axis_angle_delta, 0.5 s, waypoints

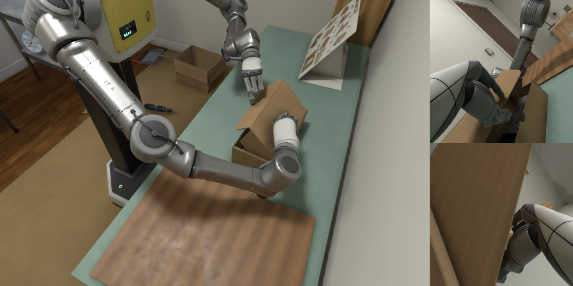R 688 -5 905, 19 76 -62, -48 62 61, 69, tips 9 -7 134, 16 108 135, 7 47 80, -11 44 72. L 537 35 945, 40 -47 -78, -27 76 -59, 14, tips 15 -29 134, 16 -72 136, 7 -47 81, -11 -43 71. Base. Camera 726 -633 1525, -29 58 -76, 90 44 0

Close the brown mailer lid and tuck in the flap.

right position: -0.2 0.0 -0.3; rotation: 0.83 0.01 -0.56 0.7; gripper: 5.9; thumb: 0.0 0.9 0.2; index: 0.1 -0.8 0.2; middle: 0.0 0.0 -0.3; ring: 0.0 0.0 -0.3
left position: 1.3 -0.1 -1.7; rotation: -0.07 -0.97 -0.24 12.3; gripper: 1.3; thumb: 0.0 0.0 0.0; index: -0.1 0.2 0.0; middle: 0.0 -0.1 0.0; ring: 0.0 0.0 0.0
base: 0.0 0.0 0.0
